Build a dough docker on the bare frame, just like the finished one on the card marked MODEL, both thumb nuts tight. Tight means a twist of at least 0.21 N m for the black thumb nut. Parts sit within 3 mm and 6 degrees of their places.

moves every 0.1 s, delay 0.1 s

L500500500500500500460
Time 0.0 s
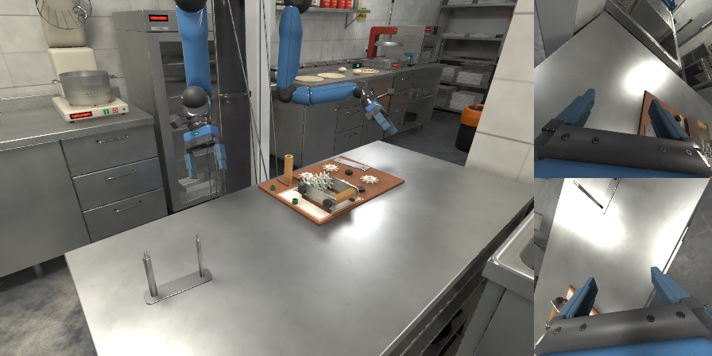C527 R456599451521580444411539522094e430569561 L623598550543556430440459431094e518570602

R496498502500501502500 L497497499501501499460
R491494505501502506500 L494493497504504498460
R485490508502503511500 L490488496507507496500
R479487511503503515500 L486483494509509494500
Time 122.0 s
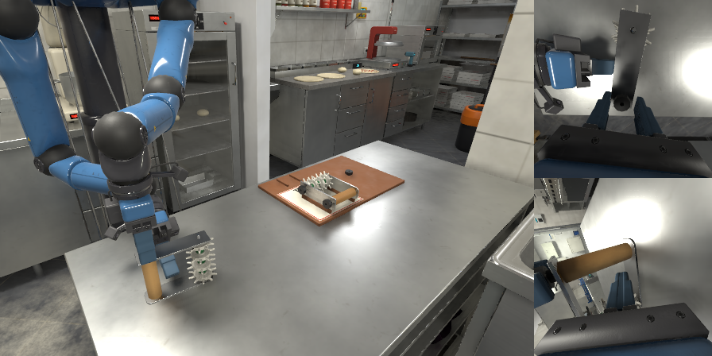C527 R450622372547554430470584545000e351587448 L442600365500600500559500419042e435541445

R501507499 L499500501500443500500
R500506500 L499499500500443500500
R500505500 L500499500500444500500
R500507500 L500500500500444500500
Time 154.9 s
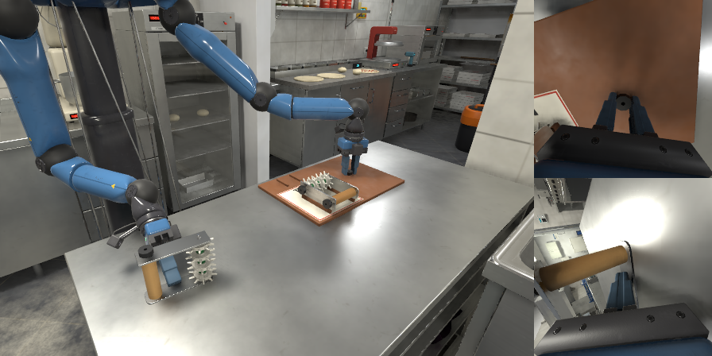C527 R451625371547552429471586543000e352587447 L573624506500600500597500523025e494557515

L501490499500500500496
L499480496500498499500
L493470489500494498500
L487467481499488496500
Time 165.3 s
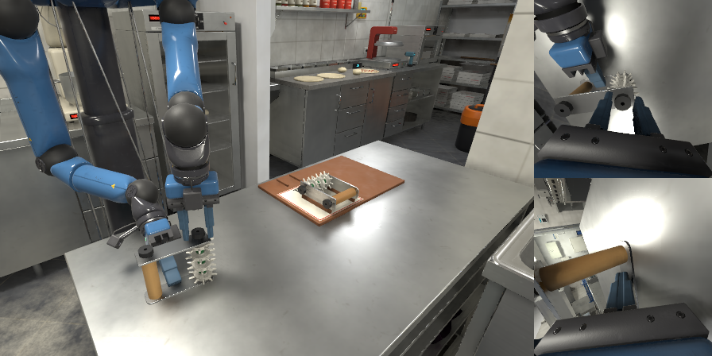C527 R451625371547552429471586543000e352587447 L464599379500600500595500532037e445554455

L501501499500446500500
L501501499500445501500
L502502498500445501500
L502501498500445500500
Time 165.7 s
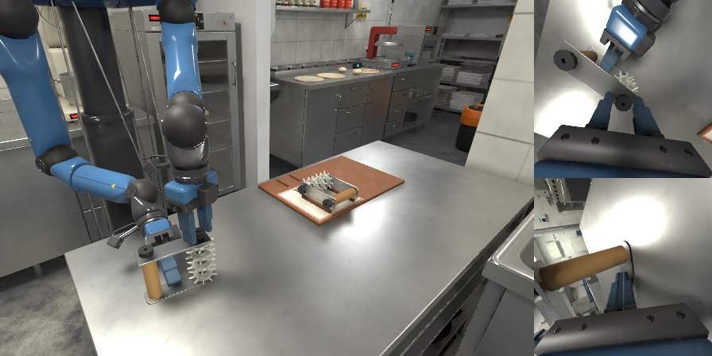C527 R451625371547552429471586543000e352587447 L464599379500600500540500592037e445554455

L501501499500445500500
L501501499500445501500
L502501498500445501500
L502501498500445500500
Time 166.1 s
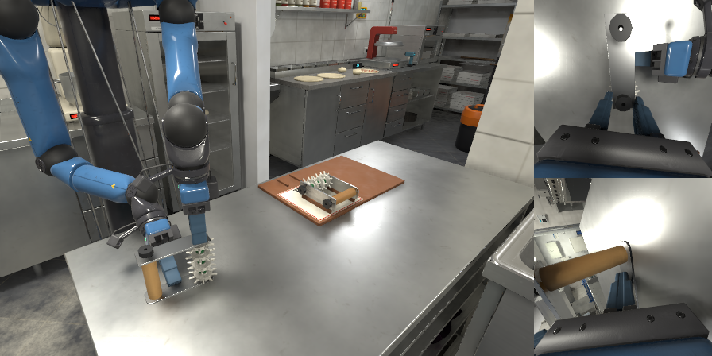C527 R451625371547552429472586543000e352587447 L464599379500600500457500591037e445554455

L501502499500445500500
L501502499500449500500
L501501498500468500500
L501501498
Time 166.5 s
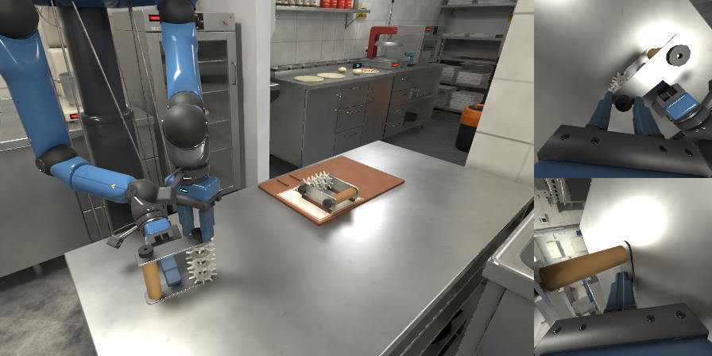C527 R451625371547552429471586543000e352587447 L464599379500600500406501535037e445554455

hold
hold
L502501499501500501485
hold
L501501498500500500500
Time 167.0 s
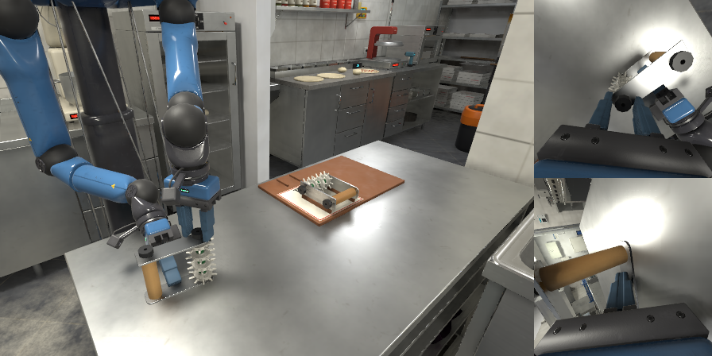C527 R451625371547552429471586543000e352587447 L464599379500600500405500532037e445553455

hold
hold
hold
L502502498500513500496
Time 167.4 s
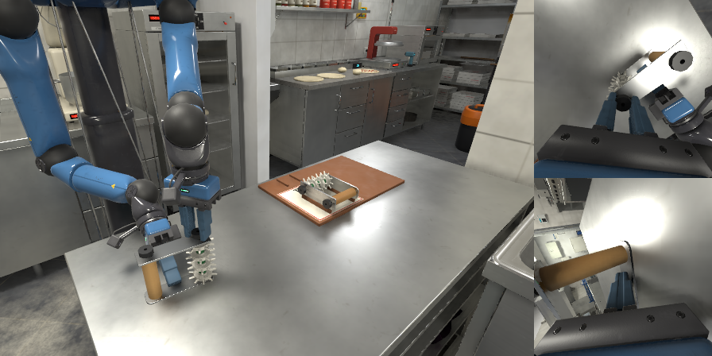C527 R451625371547552429471586543000e352587447 L464599379500600500405500532025e445553455

L502502498500535500500
L502502498500550500500
L501502498500555500500
L501502498500556500500
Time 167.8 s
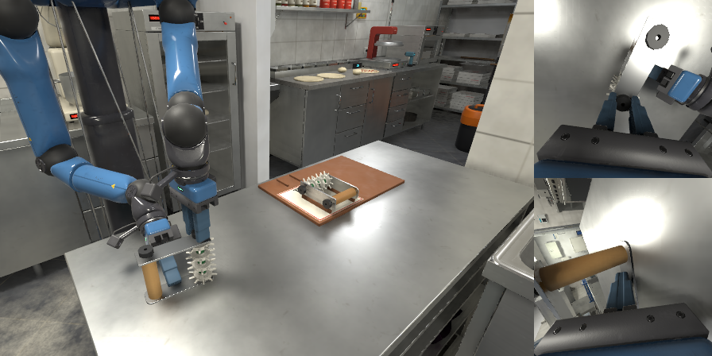C527 R451625371547552429472586543000e352587447 L464599379500600500436500577025e445553455

L501502498500555500500
L501502498500555500500
L501502498500555500500
L502502498500555500500
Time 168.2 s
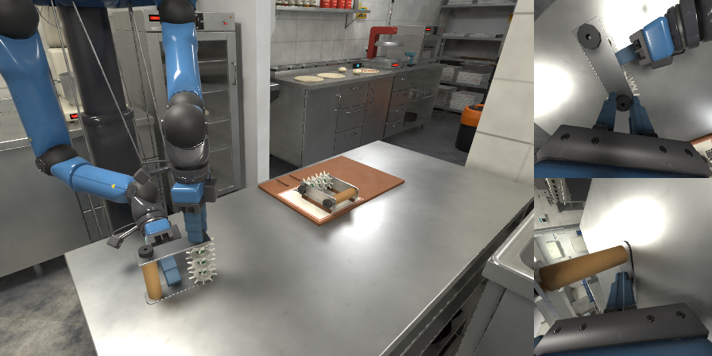C527 R451625371547552429471586543000e352587447 L464599379500600500516500599025e445554455

L502502498500555500500
L501502497500555500500
L501502497500555500500
L501502497500555500500
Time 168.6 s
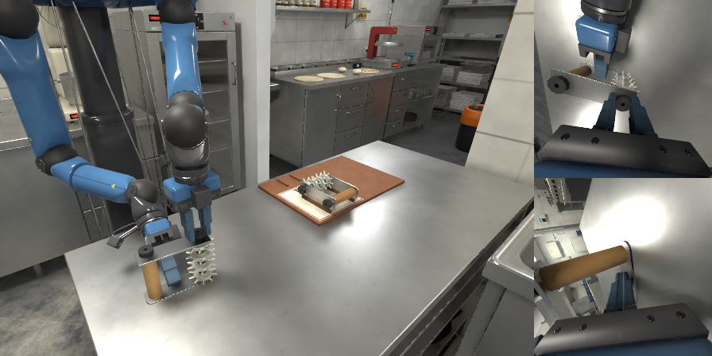C527 R451625371547552429471586543000e352587447 L464599379500600500585500553025e445554455

L501502497500555500500
L501502497500555500500
L501502497500555500500
L501502497500555500500
